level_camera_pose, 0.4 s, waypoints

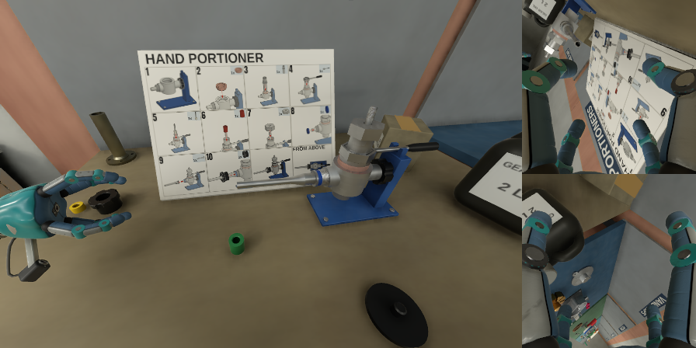R 442 7 252, 30 64 71, 50 -74 46, 126, tips 0 -73 123, 72 0 123, 0 72 123, -72 0 123. L -258 226 224, 86 19 47, -22 98 0, 84, tips 0 49 124, 48 0 124, 0 -47 124, -47 0 124. Base. Head 2 37. Camera 1238, 0 61 80, 100 0 0
R610502313530564571550426546126t500500500i500500500m500500500r500500500 L436556306586519547478598500084t500500500i500500500m500500500r500500500 B500500500 E500500

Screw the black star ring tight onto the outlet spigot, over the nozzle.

R611502313530564571550427546126 L428554311583539540446572543105t500510499i512500500m500488500r488500500 B501500500
